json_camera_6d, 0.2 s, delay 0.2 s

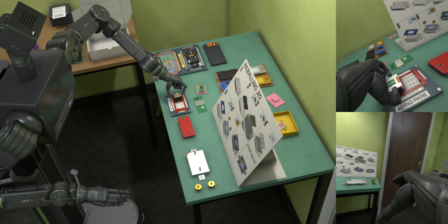R -186 291 1528, 66 13 74, 75 -3 -66, 81, tips 13 -10 103, 18 89 104, 3 90 105, -11 90 102, -24 88 86. L 43 -81 1934, 17 86 47, -97 24 -8, 18, tips 14 -18 91, 14 -59 92, 5 -38 52, -8 -35 47, -18 -35 43. Base. Camera 1404, -10 -68 -73
{"right": {"position": [-0.186, 0.291, 1.528], "rotation": [0.062, -0.991, 0.119, 0.747, -0.032, -0.664], "gripper": 0.081, "thumb": [0.013, -0.010, 0.103], "index": [0.018, 0.089, 0.104], "middle": [0.003, 0.090, 0.105], "ring": [-0.011, 0.090, 0.102], "little": [-0.024, 0.088, 0.086]}, "left": {"position": [0.043, -0.081, 1.934], "rotation": [0.182, 0.445, -0.877, -0.968, 0.236, -0.082], "gripper": 0.018, "thumb": [0.014, -0.018, 0.091], "index": [0.014, -0.059, 0.092], "middle": [0.005, -0.038, 0.052], "ring": [-0.008, -0.035, 0.047], "little": [-0.018, -0.035, 0.043]}, "base": [0.000, 0.000, 0.000]}

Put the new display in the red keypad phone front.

{"right": {"position": [-0.185, 0.291, 1.528], "rotation": [0.062, -0.991, 0.118, 0.747, -0.032, -0.664], "gripper": 0.081, "thumb": [0.013, -0.010, 0.103], "index": [0.018, 0.089, 0.104], "middle": [0.003, 0.090, 0.105], "ring": [-0.011, 0.090, 0.102], "little": [-0.024, 0.088, 0.086]}, "left": {"position": [0.043, -0.067, 1.948], "rotation": [0.167, 0.438, -0.883, -0.974, 0.210, -0.081], "gripper": 0.003, "thumb": [0.014, -0.026, 0.089], "index": [0.015, -0.052, 0.089], "middle": [0.005, -0.038, 0.052], "ring": [-0.008, -0.035, 0.047], "little": [-0.018, -0.034, 0.044]}, "base": [0.000, 0.000, 0.000]}
